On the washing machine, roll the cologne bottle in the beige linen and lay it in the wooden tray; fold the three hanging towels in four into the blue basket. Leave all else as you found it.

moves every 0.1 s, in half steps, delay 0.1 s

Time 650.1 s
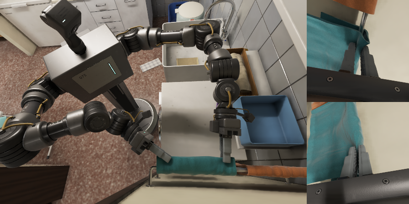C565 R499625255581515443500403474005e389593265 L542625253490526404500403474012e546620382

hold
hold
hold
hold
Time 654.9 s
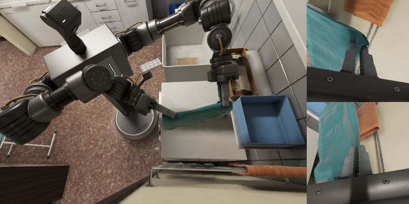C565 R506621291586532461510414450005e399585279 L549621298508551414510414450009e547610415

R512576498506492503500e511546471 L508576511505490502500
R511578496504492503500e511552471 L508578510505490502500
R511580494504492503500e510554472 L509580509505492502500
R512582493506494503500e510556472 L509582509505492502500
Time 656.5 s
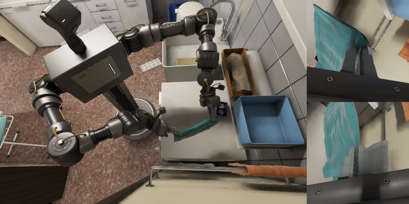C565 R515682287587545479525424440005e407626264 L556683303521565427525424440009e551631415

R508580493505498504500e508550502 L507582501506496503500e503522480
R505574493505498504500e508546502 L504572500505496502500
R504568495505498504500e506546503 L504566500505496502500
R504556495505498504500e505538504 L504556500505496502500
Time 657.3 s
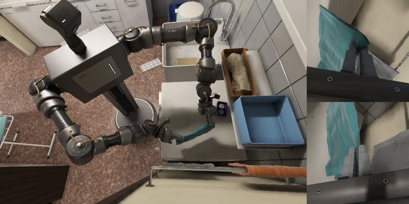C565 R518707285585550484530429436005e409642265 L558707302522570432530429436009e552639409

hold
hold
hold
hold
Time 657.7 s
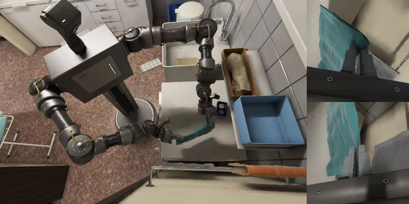C565 R518707285585550484530429436005e410642265 L558708302522570432530429436009e552639409

hold
hold
hold
hold
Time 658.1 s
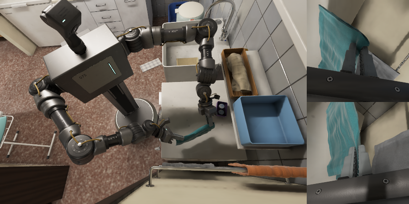C565 R518707285585550484530429436005e410642265 L558708302522570432530429436009e552639409

hold
hold
R496508502501500502500 L497508504503500501500
R496516505 L497516506
R494528510504500503500 L496528509503500501500
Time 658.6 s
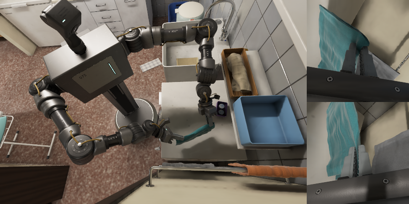C565 R518707285585550484530429436005e410642265 L558708303522570432530429436009e552639409

R493536513504502503500 L495536512503500501500
R492542515504502503500 L493540517504500503500
R492540518 L493540520
R489536522504500503500 L490536524503500501500
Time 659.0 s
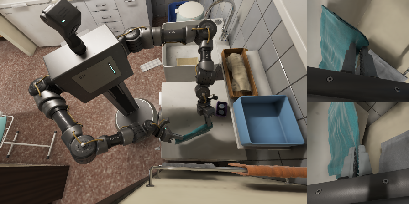C565 R517714287584552485531431434005e410647266 L557715305521572434530431434009e552642409

R487530526e507514508 L487532526503500501500
R484528529504502503500 L484526529503500501500
R482526535502502504500 L482526535504500503500
R482528537 L483528539
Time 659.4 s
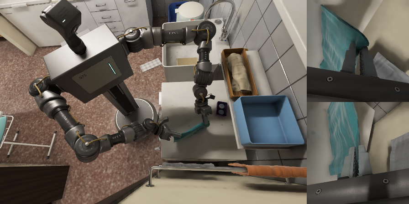C565 R515720291583553485531433433005e411651267 L555721309520573435531432433009e552645412

R482528537504500503500 L482528537504500503500
R482532535504500503500 L483532536505500502500
R483534532504500503500 L483532532e498506513
R483536532504500503500 L485536531505500502500e499506510
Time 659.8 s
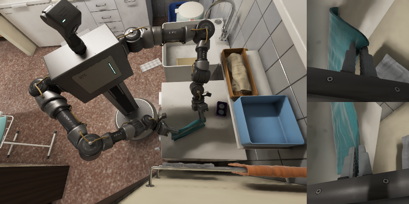C565 R511726299582555486532435431005e412655269 L551727317519575437532435432009e551647416

R483536532505502504500 L486536533e497508511
R483538532506502503500 L486538533505500502500
R485538531506500503500 L484538534505500502500
R483538532e505524513 L484538534505500502500
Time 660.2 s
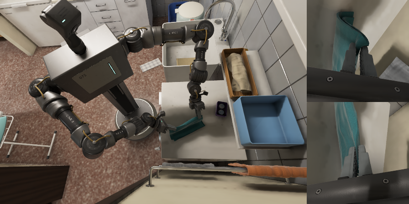C565 R509733305581557487533437429005e412661271 L549734323519577439533437430009e551648418

R483534532504500503500e508520514 L484536534504500503500
R482536535505502504500 L484534534504500503500
R483536536505502504500e496540514 L485534535505500502500
R483534536505500504500e488550511 L483534536505500502500
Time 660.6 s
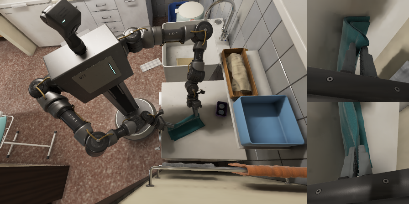C565 R505740311580559489534440427005e413666273 L546741329517579442534440428009e550651421

R482532537505500504500 L482534537506500503500
R481530533504500503500 L482530535
R483528532504500503500 L484526534504500503500
R485524531505500502500 L485524531504500503500
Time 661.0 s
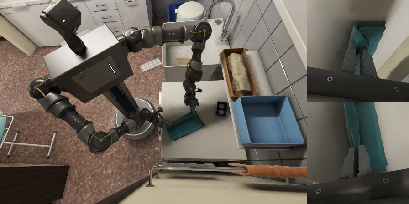C565 R502747318579561490535443426005e412674276 L542747336516582445534443426009e550653424

R487520530 L487520530505500502500
R486518528504500503500 L488518527
R486516524504500503500 L488516525505500502500
R489512517 L490512519
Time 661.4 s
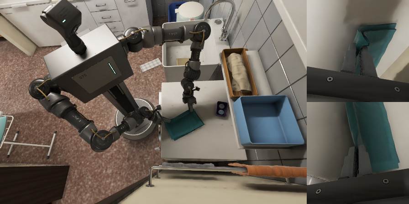C565 R500751324578562492536445424005e412678279 L540752342515583447535445424009e549654426

R493508513503500501500 L493508513
Re495512503
L499502503
R497500499
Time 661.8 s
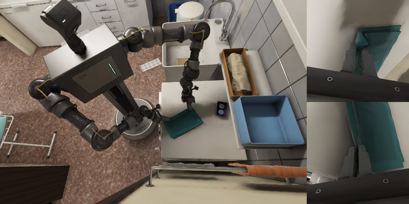C565 R498753327577563493536447423005e411680280 L538754345514584448536447423009e549655427

hold
hold
hold
R497500504 L497498504
R497500506 L497500506
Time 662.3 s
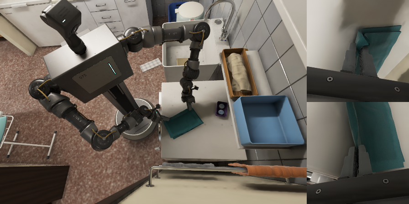C565 R498753327577563493536447423005e411681279 L538754345514584448536447423009e548655427

R495500512 L495500512
R493500513500502500510 L494500515500500500510
R493500513500502500507 L493500513500500500503
R494500510500500500519 L495500512500500500515
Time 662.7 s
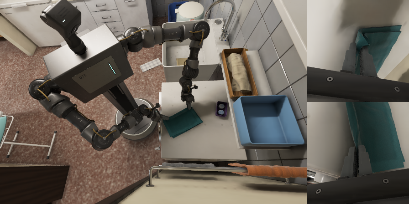C565 R497753329577563492536447423005e411681280 L537754347514584448536447423009e548655429

R494500510 L496500509
R494500510 L494500510
R493500513 L492500511
R493500513 L492500514
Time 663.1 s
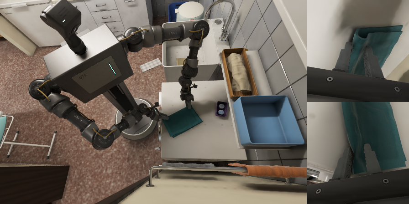C565 R496753331577563493536447423024e411682281 L536754349514584448536447423024e548654431

R492500518 L491500516
R490498519 L490498519
R491498521 L491498521
R491498521 L491498521
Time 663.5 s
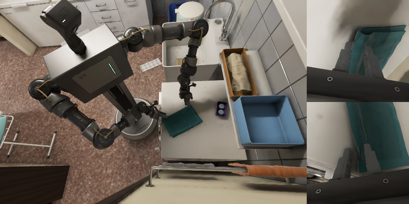C565 R495753334577563492536447423024e411683282 L535754352514584448536447423024e547654433

R490498524 L489500522
R489498522 L489498522
R490498519 L490498519
R492498515500500500503 L491496516500500500503
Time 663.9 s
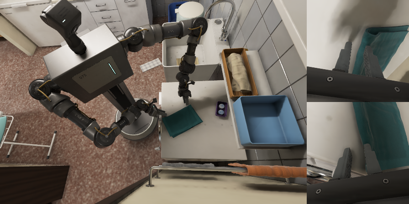C565 R493753338577563493536447423024e412684283 L533753356514584448536447423024e546654437

R493490513 L492490515
R493480513 L493480513500500500504
R494466510 L495466512
R494456510 L494456510
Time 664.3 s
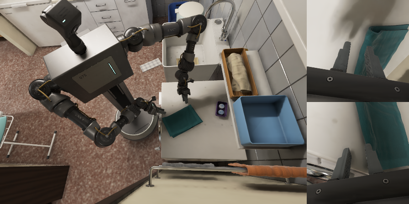C565 R492750341577563493536447423027e412685284 L532751359514584448536447423028e545652440

R494450510 L496450509
R494450510500500500503 L495452507
R497460506 L497460506
R499472503 L498470505
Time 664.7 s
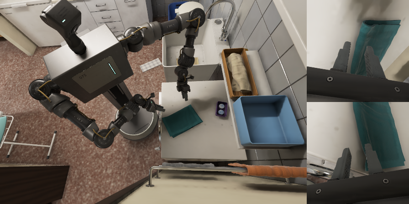C565 R491741343577563493536447423028e410686283 L531742361514584448536447423028e543648446

R500484500
L500494500
hold
hold
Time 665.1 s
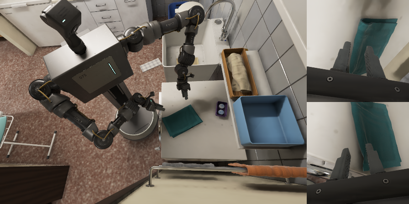C565 R491738343577563493536447423030e409688283 L531739362514584448536447423028e542646449

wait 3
R503494494499500498500 L497500495502504499505
R508488482496500497500 L497500490503510496508
R513478470494500497500 L495500482503516494500
R517472461492500498500 L494502481505518493509
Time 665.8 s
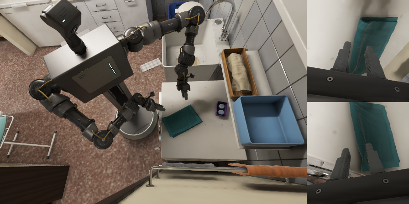C565 R491737342578562492536446424030e409687282 L530739361514585448533447422030e543647447

R519468455491500496500e500474479 L492502477507522492500
R518468454491500496503e499470478 L492502477507522492504e515500465
R518464454491500496500e499470478 L491500475506524490500
R518462454491500496500e497472479 L491500475506526490505
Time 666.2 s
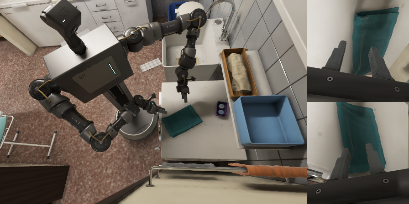C565 R495732334579560488534441427030e408682278 L529740357511586450519449416043e545648442

R519458451489500497500 L488502474508528489500
R518454449488500495500 L492502473508528489505
R519452447488500495500 L491502471507528487500
R519448447488502495500 L491502471508528486506
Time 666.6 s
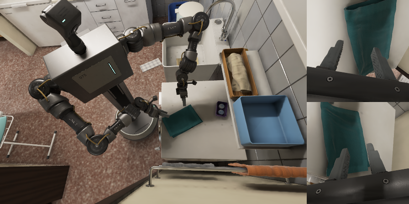C565 R498724325581557485533435431033e408677274 L527740352509587452500452412053e547648435

R519446447488502495503 L491502471508530486500
R516442446488502495500e496466480 L493502470508530486505
R515438444488502495500e496462480 L493504470508532486500
R516434446488502495500e497462481 L493504470508532486506
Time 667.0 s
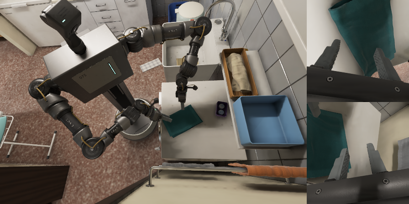C565 R502714314582553480530429437036e407672270 L526740346507589455479457412064e550649426

R514432447486504496500e499464482 L494504469508532485500
R511430446486504496500 L494504469509532484505
R511424446485504494500 L494504469509532484500
R510424447485504494503 L495506471509532484505
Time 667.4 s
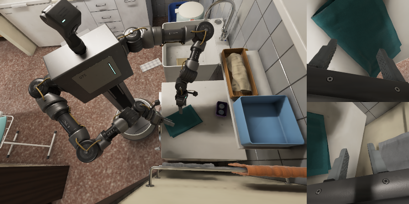C565 R505701304583549474527423442036e406664267 L525741340507591459456466417075e551649416

R507420451487504493500 L495506471507530485500e503494446
R505418454488506495504 L497506470508530485505
R503416455488506495500e502460492 L498504471508528485500
R502418458486506496500e506456494 L497504474508528485504
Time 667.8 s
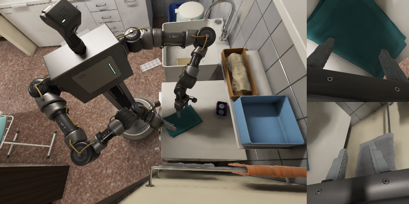C565 R506685294584543468522417449040e405658264 L524742334509592462437476427085e551648405

R500416459485506494500 L500504475508526485500
R500416462487506493500 L498504476507526487504
R496416463487506493500 L498504476507524487500
R494414464488508495503 L499504478507524487503
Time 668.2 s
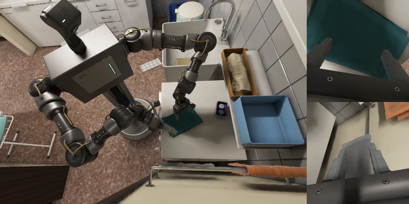C565 R507669286584537461518412455040e406650263 L524743329511593465422486439093e551648396

R493416470490508494500e509454500 L499504478506522485500
R492418473490508494500e508450502 L500502479507520487503
R489420476489506492500e500450500 L501502481505518488500
R489422479490506494500e501438502 L501500486504514491500
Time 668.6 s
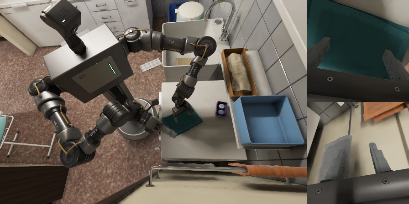C565 R505653280584530455512409461043e407641262 L524744325514593467413496451099e550647389

R487422480490506494500e496416502 L501500493
R487422484490508494500e493396508
R486430487492508493500e484396509
R486432487493506495503e483396514
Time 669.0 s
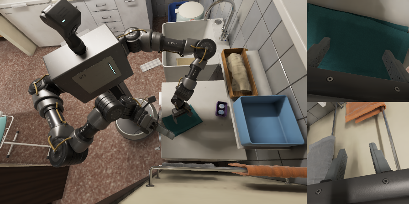C565 R503638276583523449507406467043e406626263 L524744323516593468410500456099e549647385

R484434488493506495500e480400518
R483438489493506495500e478402523
R485446492493506495500e481416524
R488458495e483432523
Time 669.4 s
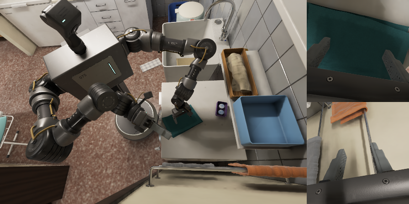C565 R500626274582517445502404472046e402607266 L524744323516593468410500456099e549647385

R495476498497502499500e490462515
Re494484506
hold
hold
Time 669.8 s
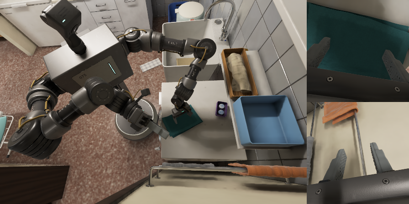C565 R499620273581515443500403474046e400598269 L524744323516593468410500456099e549647385

hold
L498506501
L497512499
L497522499
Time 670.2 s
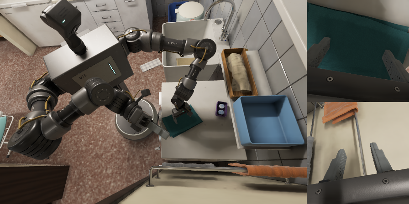C565 R499620273581515443500403474046e400598269 L524744323516593468410500456099e549647385

L496528497
L495534498
L495534498
R498498501 L496530500
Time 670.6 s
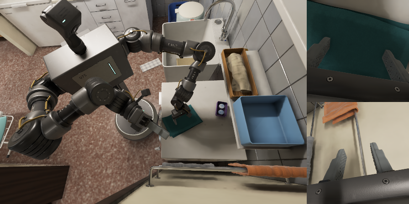C565 R499620273581515443500403474046e400598269 L523750323516593468410500456099e548651384

L497526499
L500520500
L500516500
L500512500
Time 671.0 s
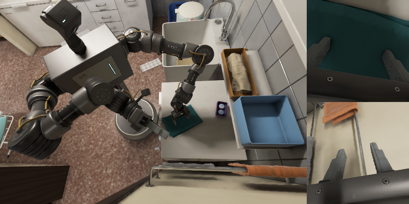C565 R499620273581515443500403474046e400598269 L523755322516593468410500456099e548655384

L500510500
L500508500
hold
hold
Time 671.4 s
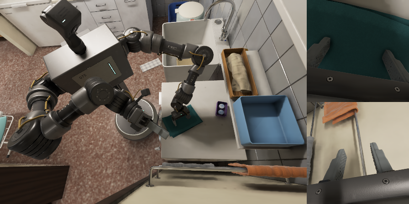C565 R499620273581515443500403474046e400598269 L523757322516593468410500456099e547656384

L500504500
hold
hold
L500504500500500500496
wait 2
L498504501501500502496
hold
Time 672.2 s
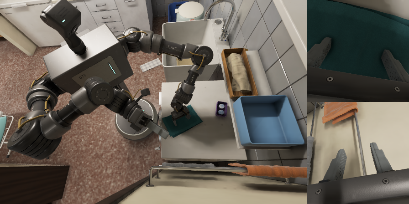C565 R499620273581515443500403474046e400598269 L523757322516593468410500456096e547656384

hold
hold
hold
L500504500500500500496
hold
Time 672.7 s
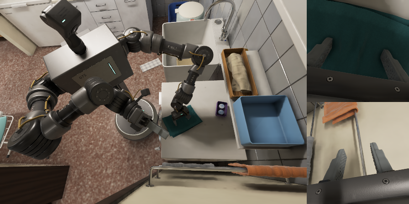C565 R499620273581515443500403474046e400598269 L523757322516593468410500456088e547656384

L500504500500500500496
hold
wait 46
L500504500500502500496
hold
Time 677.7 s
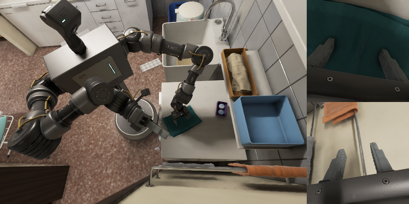C565 R499620273581515443500403474046e400598269 L523757322516593468410500456084e547656384

hold
hold
hold
hold
L501504502501500502496
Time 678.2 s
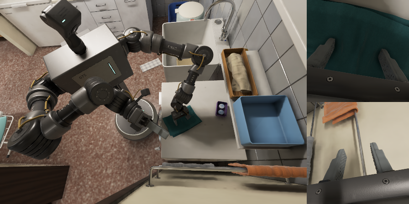C565 R499620273581515443500403474046e400598269 L523757322516593467410500457081e547656384

hold
L500504500500500500497
L500504500500500500490
hold
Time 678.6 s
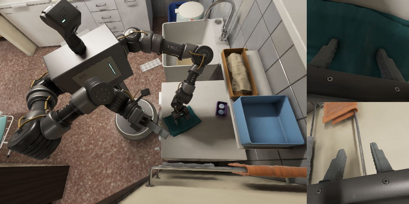C565 R499620273581515443500403474046e400598269 L523757322515593467410500457074e548656384

L499504503500500500509
hold
hold
L500504500
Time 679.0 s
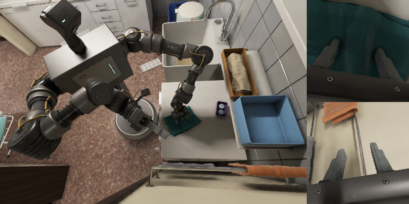C565 R499620273581515443500403474046e400598269 L523757322516593467410500457074e548656384

hold
L500504500503500501496
hold
hold
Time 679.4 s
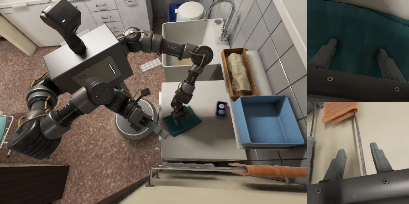C565 R499620273581515443500403474046e400598269 L523757322516593468410500457075e547656384

L500504500500500500496
hold
hold
hold
L501504502500500500496
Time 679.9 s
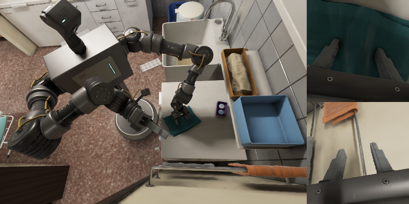C565 R499620273581515443500403474046e400598269 L523757322516593468410500457068e547656384

Le500494496
L501504502500500500496
hold
hold
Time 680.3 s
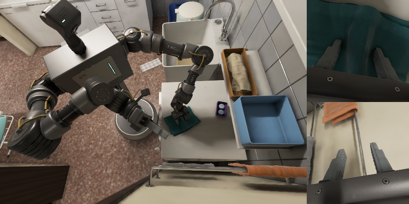C565 R499620273581515443500403474046e400598269 L523757322516593467410500457060e547655383

hold
L500504500501500502496
hold
L500504500500498500496
hold
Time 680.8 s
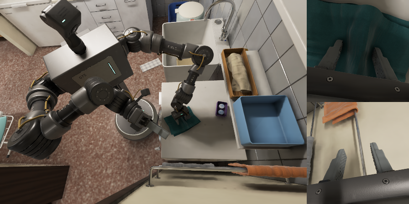C565 R499620273581515443500403474046e400598269 L523757322515593467410500457057e547655383

L498504501500500500500
hold
L498504501501500502496
hold
